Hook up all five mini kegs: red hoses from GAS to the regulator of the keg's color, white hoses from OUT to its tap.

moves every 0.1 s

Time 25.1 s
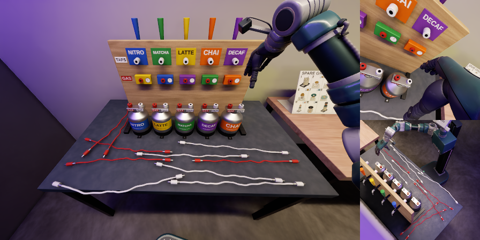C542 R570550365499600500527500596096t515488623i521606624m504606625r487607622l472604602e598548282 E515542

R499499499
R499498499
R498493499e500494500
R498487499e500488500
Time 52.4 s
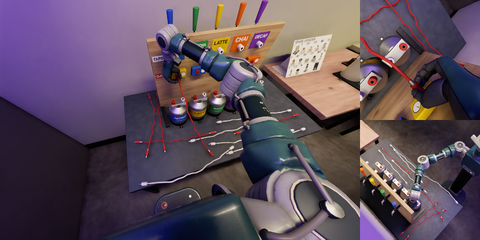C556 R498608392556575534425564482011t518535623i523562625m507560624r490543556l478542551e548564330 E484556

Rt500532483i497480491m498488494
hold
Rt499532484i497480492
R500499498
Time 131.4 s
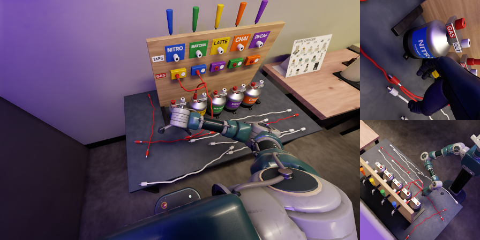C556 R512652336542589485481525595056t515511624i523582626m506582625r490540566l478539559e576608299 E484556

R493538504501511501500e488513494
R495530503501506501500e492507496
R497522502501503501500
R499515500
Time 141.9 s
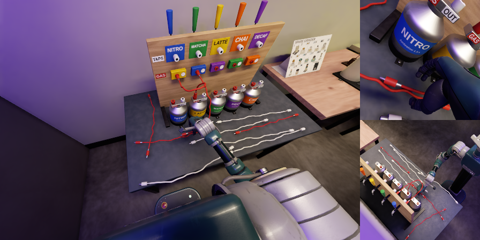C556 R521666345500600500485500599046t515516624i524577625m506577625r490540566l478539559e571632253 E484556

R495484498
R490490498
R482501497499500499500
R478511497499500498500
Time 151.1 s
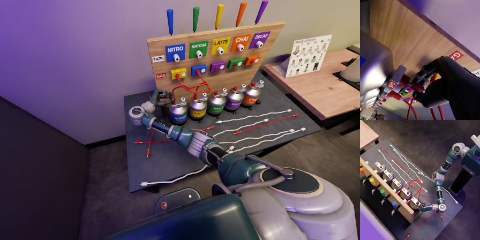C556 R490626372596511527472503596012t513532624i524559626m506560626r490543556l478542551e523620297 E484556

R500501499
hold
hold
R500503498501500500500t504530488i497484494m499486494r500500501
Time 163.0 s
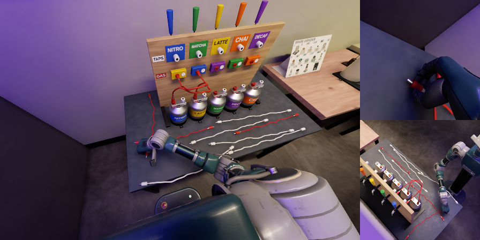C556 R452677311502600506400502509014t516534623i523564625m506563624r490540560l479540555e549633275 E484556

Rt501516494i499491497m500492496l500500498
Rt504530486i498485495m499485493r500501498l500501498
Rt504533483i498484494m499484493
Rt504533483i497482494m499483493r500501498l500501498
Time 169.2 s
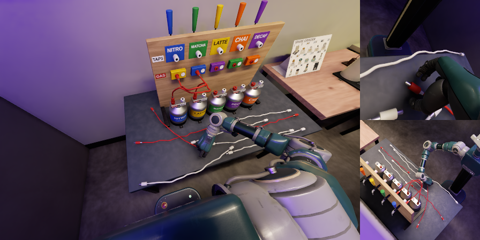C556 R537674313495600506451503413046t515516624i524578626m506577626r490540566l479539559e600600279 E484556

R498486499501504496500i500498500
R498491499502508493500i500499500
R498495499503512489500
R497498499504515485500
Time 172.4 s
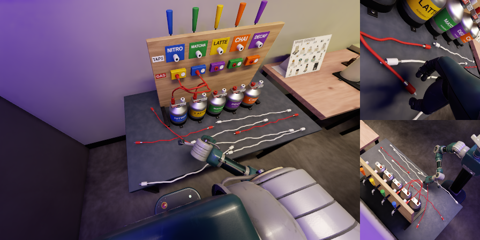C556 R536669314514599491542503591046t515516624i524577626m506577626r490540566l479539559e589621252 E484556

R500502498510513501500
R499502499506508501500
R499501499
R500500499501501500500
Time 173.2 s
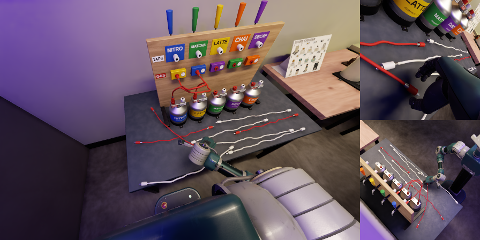C556 R536672314512599497552496586040t515518625i524574626m506574626r490540566l479539559e587624248 E484556

R500517502t500508500i500495500m500492500
R500512500t501512497i499494498m500494498r500500499l500500499
R499506499t500502500i500497500m500498500r500501500l500500501
R499502499t500506499i499495499m500496499l501500500
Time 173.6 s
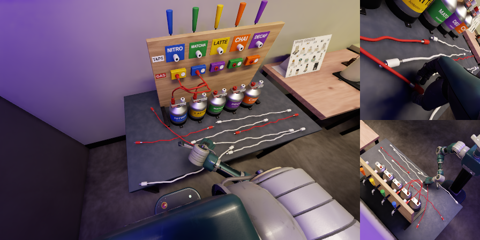C556 R536676314512599497551496586023t515528624i524566625m506566625r490540565l478539559e586624247 E484556

R500503500t501516495i499491498m500491497r500501498l501500498
R500504500t499500500i500499500m500500501r500500501l501500500
R499503499i501502501m500503501l500500501
Rt499493502i501503501
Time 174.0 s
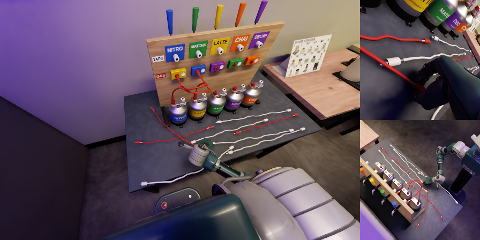C556 R536678315512599497552496586018t515531623i524564625m506565625r490540566l479539560e586624247 E484556

hold
Rt500495501
Rt500495501
Rt500499501i500498500m500498500
Rt500502501i500495500m500495500
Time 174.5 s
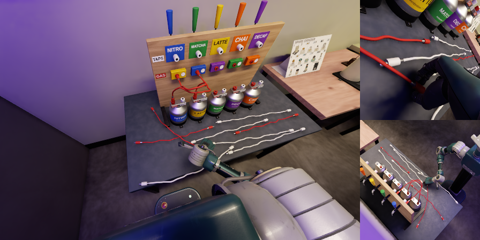C556 R536677315512599497552496586019t515530624i524564625m506565625r490540566l479539560e586624247 E484556

Rt500503500
Rt500504500i500495500m500495500
Rt500501500i500499500m500499500
Rt502516495i498492497m499493497r500500498l500500498
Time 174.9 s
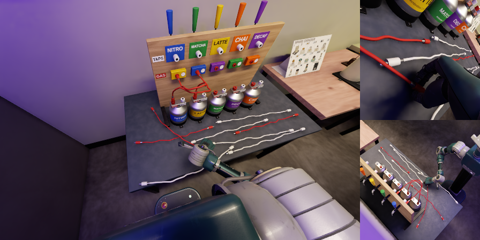C556 R536677315512599497552496586015t515531625i524561626m506562626r490540566l479539560e586624247 E484556

Rt504530487i497486494m499487493r500500497l500500497
Rt505538481i497482492m499483491l501500497
R500501500t505536482r500500497l501501497
Rt505537481i497481492m499482491r500500497
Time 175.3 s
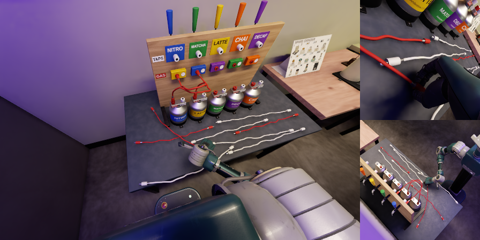C556 R536677315512599497552496586011t515534624i524560625m506561625r490540563l479540556e586624247 E484556

Rt505536482l500500498
Rt505534483i496482493m499483492r500500497l500500498
Rt504533484i497483493m500484492l500500498
Rt504531486i497484494m500485493r500501497l500501498
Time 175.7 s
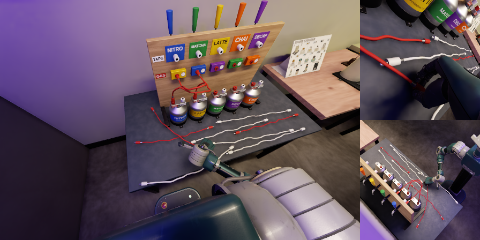C556 R536677315512599497552496586011t515534624i524560625m506560625r490540560l479540554e586624247 E484556

Rt504530486m500486493r500501497l500501498
Rt504529487i497485494l500501498
Rr500501498
R500500499t503528488m500487494l500501499
R500495499r499501499
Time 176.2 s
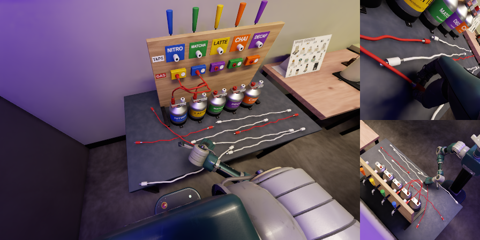C556 R536677315512599497552496586011t515534624i523560625m506561625r490542557l478541551e586624247 E484556

R500489499r499501499
R499483500499499500500
R499478500499497500500e508494508
R500473502498493499500
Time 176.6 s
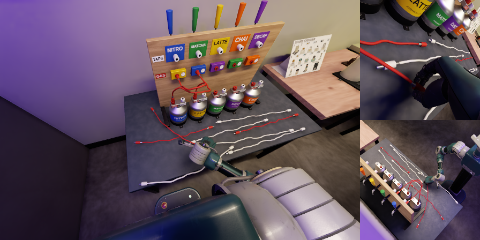C556 R536671315512599496550497587012t515534624i523560625m507561625r490542556l478542551e588623248 E484556

R500471503497489499500t503527489i498486495r500501500
R499471504495484500500
R499472505494480500500
R499474505493478500500
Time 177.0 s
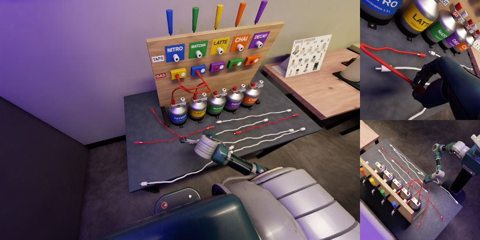C556 R536658316514599493529503596012t515534624i524560625m507561625r490543556l478542551e594617254 E484556

R499477506492477500500
R499479507492476500500e523470522
R499480507493475500500
R499480507493475500500
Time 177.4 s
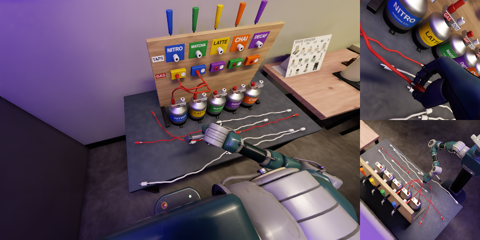C556 R537649319519597487493515599012t515534624i524560625m507561625r490543556l478542551e603605263 E484556

R499482507492476499500
R500482508492476499500
R500482508493476499500
R501482508493476499500
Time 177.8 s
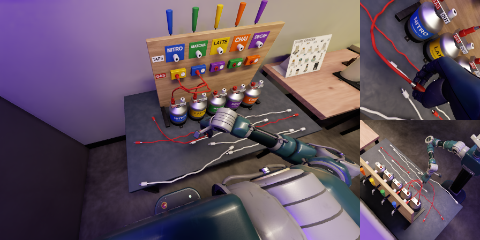C556 R537641323526595484458526587012t515534624i524560625m507561625r490543556l478542551e608594271 E484556

R501482509493476499500
R502481511493476499500
R504480512493475498500
R506479512493475498500
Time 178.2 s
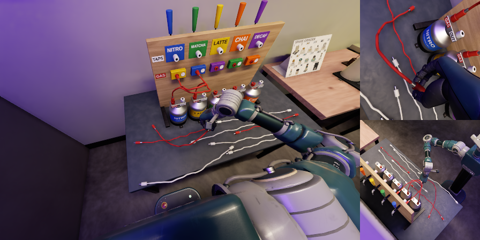C556 R539633328534593485431536563012t515534624i524560625m507560625r490543556l478542551e609588278 E484556

R508479513494475498500
R511478516495475497500
R514477517495475496500
R518476519495475496500
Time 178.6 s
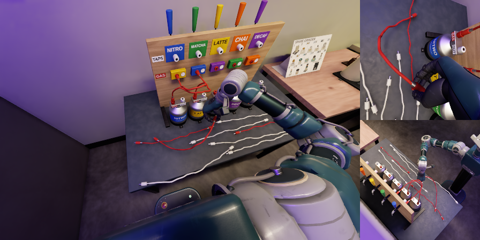C556 R544623335542590491415543530012t515534624i524560625m507560625r490543556l478542551e607585285 E484556

R523476522496476495500
R529475524498476494500
R533475525499477494500
R536475526501480494500e502481508
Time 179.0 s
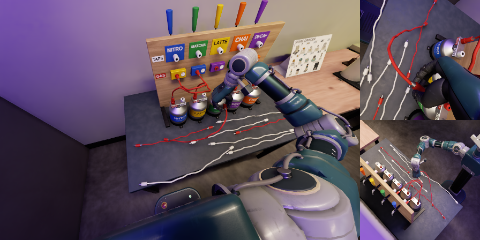C556 R557612346550587504413550496012t515534624i524560625m507560625r490543556l478542551e605581291 E484556

R537477528502483495500e503480506
R538478529503486495500
R538480529504489495500
R537483531504491495500
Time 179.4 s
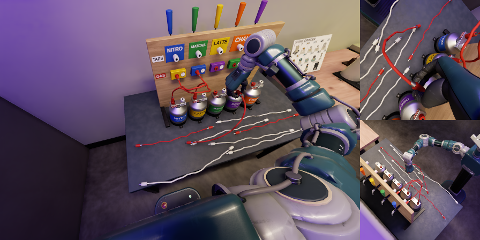C556 R574603359553583519420556480012t515534624i524560625m507560625r490543556l478542551e605574293 E484556

R534485533505493496500
R525488533504495497500
R515492531504496497500
R503498527503497498500
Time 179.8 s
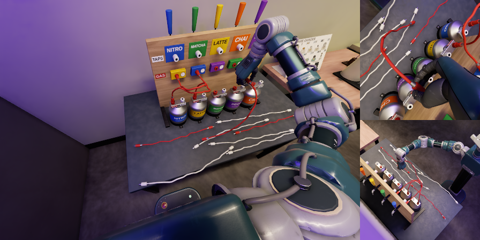C556 R586598374555579527424561477012t515534624i524560625m507560625r490543556l478542551e601573299 E484556

R492503525503498498500
R479508525503498498500
R468513526503498498500
R462515526503499499500
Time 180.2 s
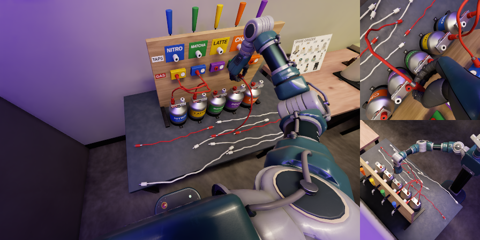C556 R579601386556577532426563477012t515534624i524560625m507560625r490543556l478542551e591575308 E484556

R460515525503499499500
R464513524
R471509524
R478506522
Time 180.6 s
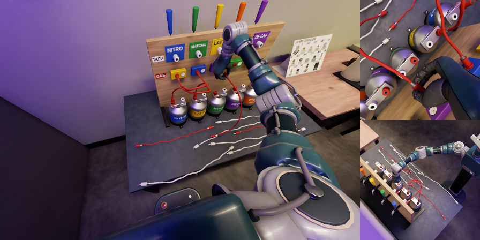C556 R565607397556576534427564478012t515534624i524560625m507561625r490543556l478542551e578576317 E484556

R484504520
R489501516501500500500
R493499512
R496499506
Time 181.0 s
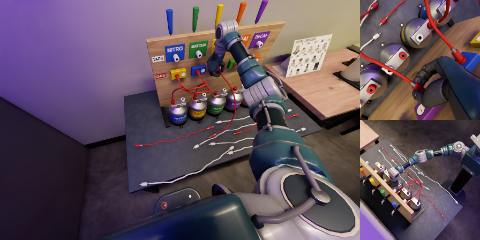C556 R559609406556576534426564478012t515534624i524560625m507561625r490543556l478542551e568573322 E484556

hold
hold
hold
hold
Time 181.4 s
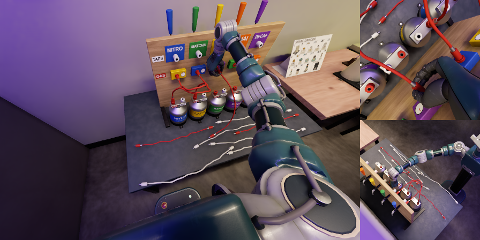C556 R559609407556575534426564479012t515534624i524560625m507561625r490543556l478542551e568573323 E484556

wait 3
R498499498
R498499499500501500500
R498499500
R498499502
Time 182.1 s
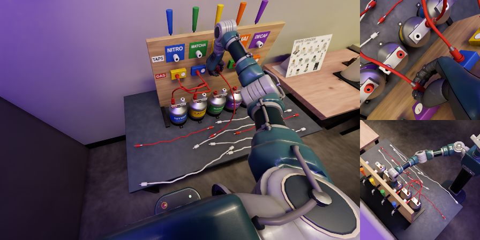C556 R559609408556576534426564479012t515534624i524560625m507561625r490543556l478542551e567573323 E484556

R498499503
R498498503
hold
R498499500
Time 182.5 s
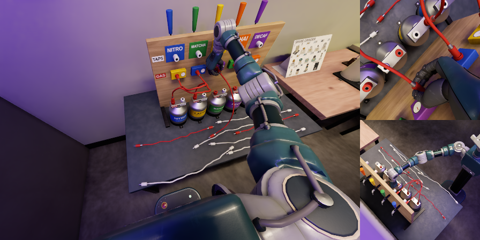C556 R558609409556576534426564479012t515534624i524560625m507561625r490543556l478542551e565572324 E484556

hold
hold
hold
hold
R498498501t502531485i497484493m498486493
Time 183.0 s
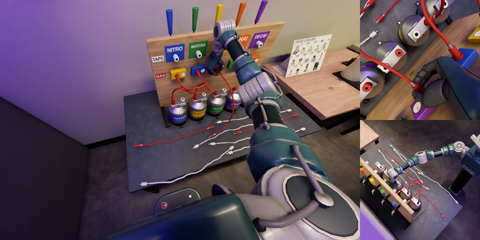C556 R558609409556576534426564479012t515534624i524560625m507561625r490543556l478542551e564571324 E484556

R498498504t503537481i496481491m498483491
R497498508m498482491
R497497511i497480491
R497497510i498479491
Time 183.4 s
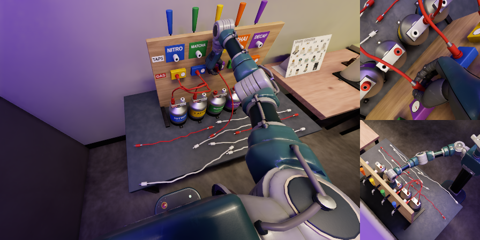C556 R558609412556576532426564478011t516535623i523562625m503561625r490543556l478542551e560569327 E484556

R497496511t504536480
R497496510
hold
hold
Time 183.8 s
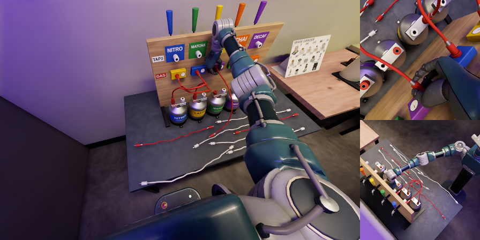C556 R557609414556576533427564477011t518535623i527561625m502561625r490543556l478542551e557567329 E484556

hold
hold
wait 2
R499496510
R499496511
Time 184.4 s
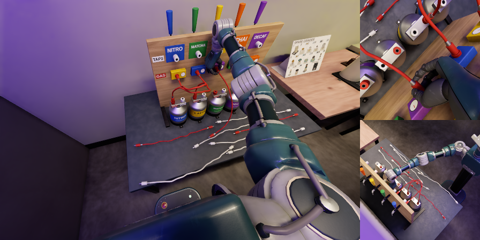C556 R558609414556576533427564477011t518535623i527562625m502561625r490544556l478542551e557567329 E484556

R499496512
hold
hold
hold
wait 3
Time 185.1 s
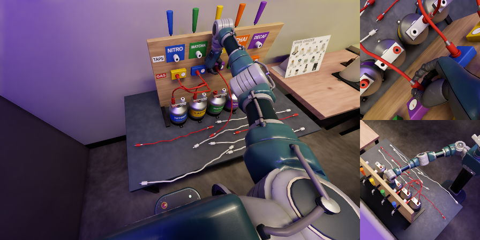C555 R558609415556576533427564476011t519536623i527562625m503562625r489544556l478542551e556566330 E484556

R500499501
R500500493
R500499492
Rt504537481i494480492
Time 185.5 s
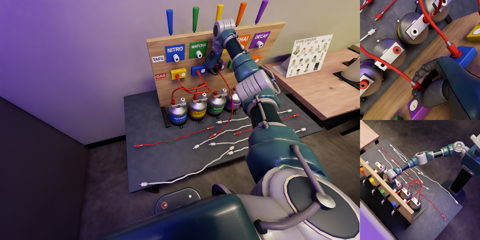C556 R558609411556576534426564478011t517535623i527561625m501561625r490543556l478542551e562570325 E484556

hold
R499498495
R499498497
R499497505
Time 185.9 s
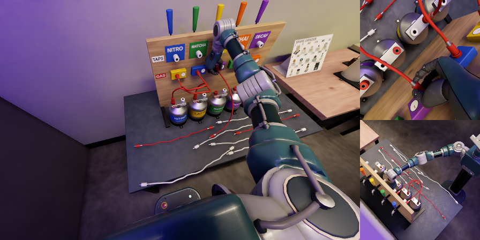C556 R558609411556576534426564479011t516535624i525561625m501561625r490543556l478542551e563570324 E484556

R498496513
R499496513
hold
R500497510
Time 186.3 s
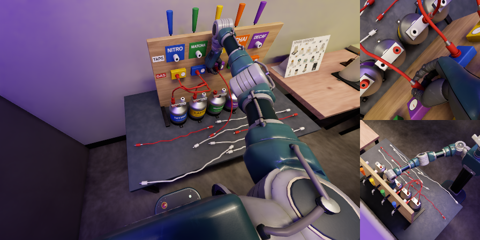C555 R558609415556576533427564477011t518536623i526562626m502562625r489544556l478542551e556566330 E484556

hold
hold
R500498500501501500500t500519492i497488496m502489495
R501499492t499500500i500499500m500499500
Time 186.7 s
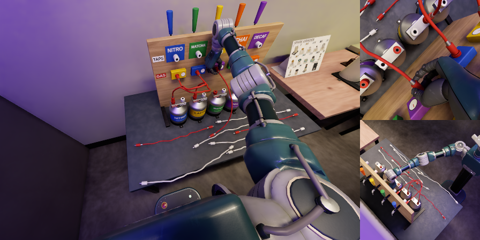C556 R558609414556576534427564476011t518536624i526563626m502562625r490544556l478542551e558567328 E484556

R500499491500501500500t500499500i500501500m500501500
R500498492t501499500i500502500m499502500
R499498493498499499500t501500499i500503500m499503500
R499500494497497499500t501499499i500503500m499503500
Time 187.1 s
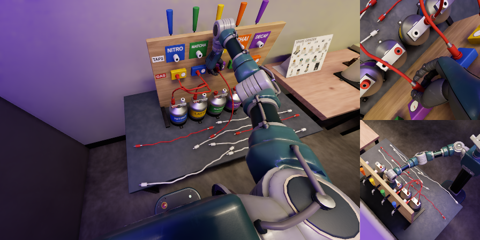C556 R558609410556576533428564475017t518532624i526564626m502564626r490543556l478542551e562570325 E484556

R499501496498498499500t499495500i499503500m501504500r500500503l501498502
R499500498t498495501i498501500m503502500r500498506l500499503
Rt497496501m504500500r500499504l501498506
R499499498500500500500t498499501r500498505l500500504
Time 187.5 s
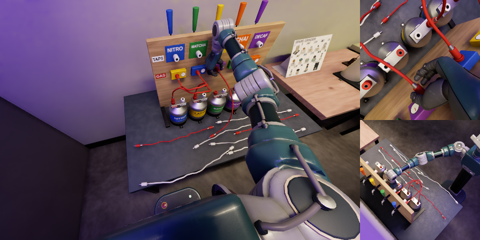C556 R558609410556576533429564473024t516527624i524567626m504567626r490542561l478540554e561569326 E484556

Rt499501500m502499500r500498503l500500502
Rr500498503l500500502
Rt500506500i500493500m501495500r500499503l501499503
hold
